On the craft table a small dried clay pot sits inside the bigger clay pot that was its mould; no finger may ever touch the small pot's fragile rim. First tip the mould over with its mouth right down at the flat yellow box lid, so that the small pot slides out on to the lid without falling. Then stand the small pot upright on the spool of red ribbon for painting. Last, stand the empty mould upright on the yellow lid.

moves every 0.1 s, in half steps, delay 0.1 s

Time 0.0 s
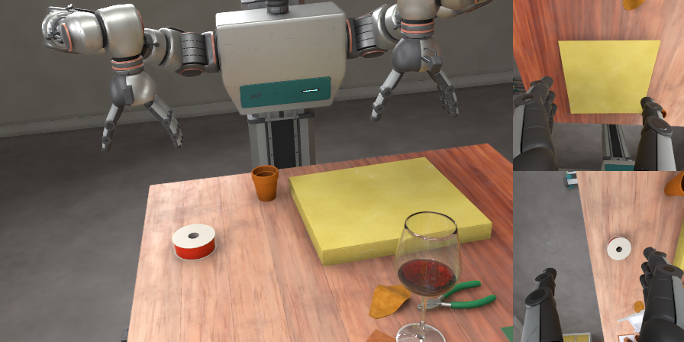C526 R431607513500600500600500505126t500425645i523574647m500574647r477574647e384562580 L569601509500600500400500494126t500576645i523426647m500426647r477426647e617556575

hold
Ri500503499r500503499
Ri500511495r500511495
Ri500517491r500517491
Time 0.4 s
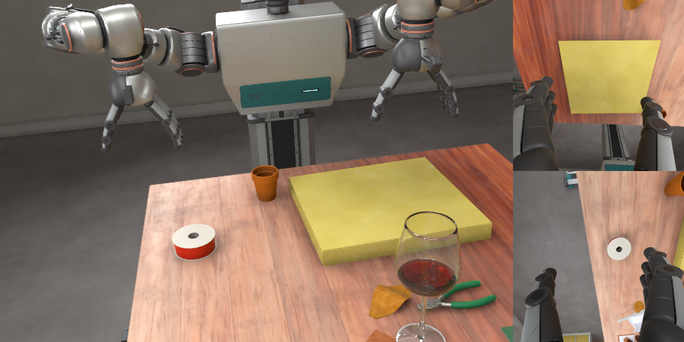C526 R431607513500600500600500505126t500425645i523574647m500574647r477574647e384562580 L569601509500600500400500494126t500576645i523426647m500426647r477426647e617556575

Ri500521487r500521487
Ri500517489r500517489
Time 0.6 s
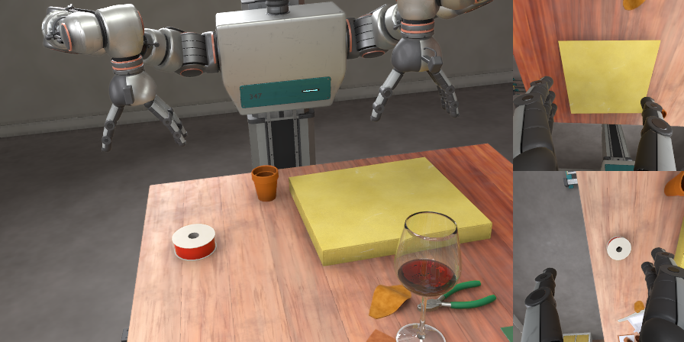C526 R431607513500600500600500505126t500425645i523586641m500574647r477586641e384562580 L569601509500600500400500494126t500576645i523426647m500426647r477426647e617556575

Ri500512492r500512492
Ri500508494r500508494
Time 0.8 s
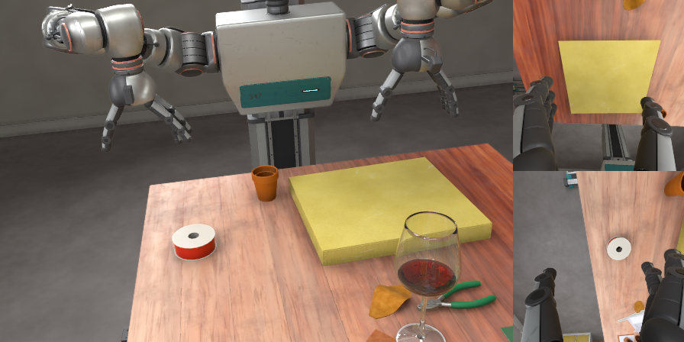C526 R431607513500600500600500505126t500424645i523597634m500574647r477597634e384562580 L569601509500600500400500494126t500576645i523426647m500426647r477426647e617556575

hold
Lt500499500i500501500m500501500r500501500
L491504507497506503500t500494500i500506500m500506500r500506500
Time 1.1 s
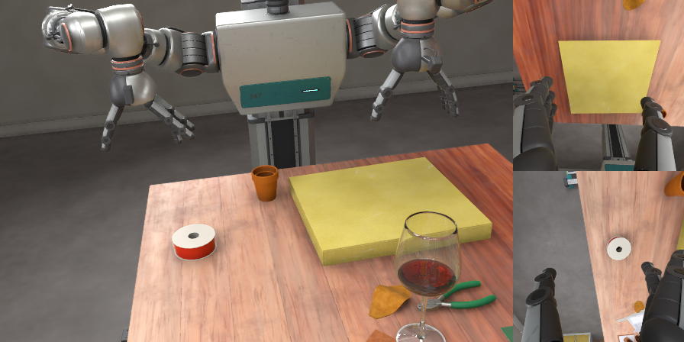C526 R431607513500600500600500505126t500424645i523602630m500574647r477602630e384562580 L569601509500600500400500494126t500576645i523426647m500426647r477426647e617556575

L477512517492516510500t500488500i500512500m500512500r500512500
L467518526491524514500t500489500i500511500m500511500r500511500
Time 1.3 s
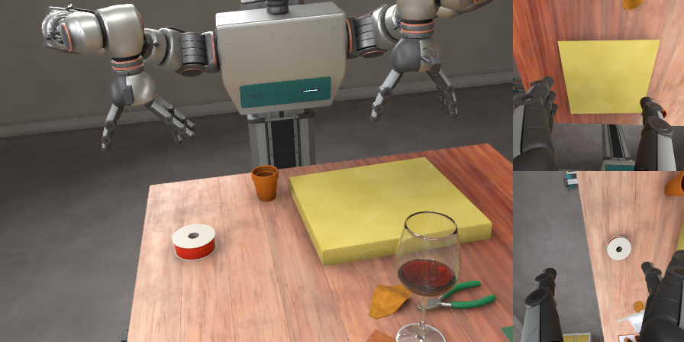C526 R431607513500600500600500505126t500424645i523603629m500574647r477603629e384562580 L569601509500600500400500495126t500575645i523427647m500427647r477427647e618556575

L463522531487526517500t500490500i500511500m500511500r500511500
L458522531487528518500t500493500i500511500m500511500r500511500
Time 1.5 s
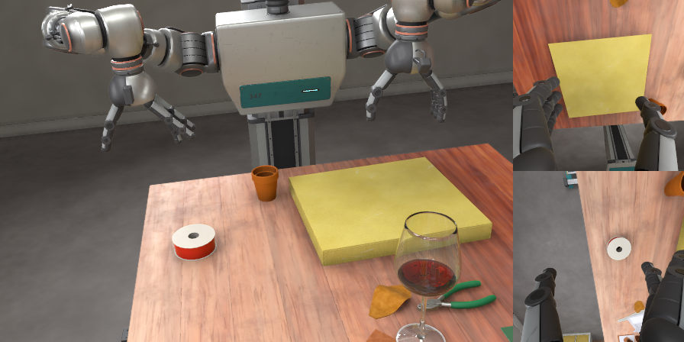C526 R431607513500600500600500505126t500424645i523603629m500574647r477603629e384562580 L565603512494600496400494505111t500566645i523437647m500437647r477437647e622558577

L458524531487530518500t500494500i500504500m500504500r500504500
L459524529487530518500t500494500i500504500m500504500r500504500
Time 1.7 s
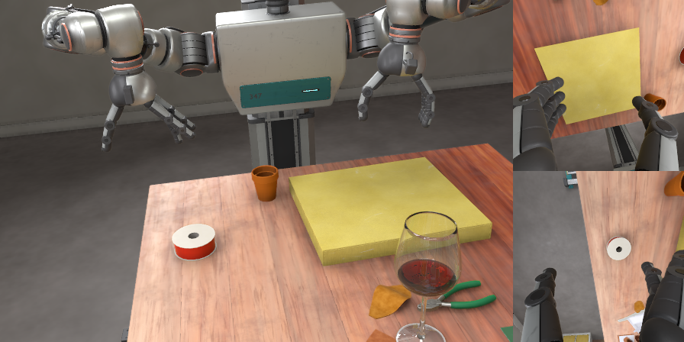C526 R431607513500600500600500505126t500424645i523603629m500574647r477603629e384562580 L560605515487599491402488516101t500561646i523443647m500443647r477443647e626560578

L460524528487530518500t500493500i500503500m500503500r500503500
L459526529489530517500t500498501i500504500m500504500r500504500
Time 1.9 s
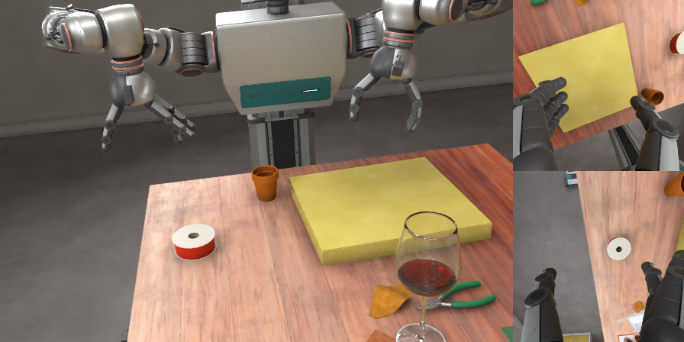C526 R431607513500600500600500505126t500424645i523603629m500574647r477603629e384562580 L556608518481598489404485525097t500559646i523445647m500445647r477445647e629563579

L461526530489528517500t500502499i500501500m500501500r500501500
L462524528487528518500t500498499i500501500m500501500r500501500
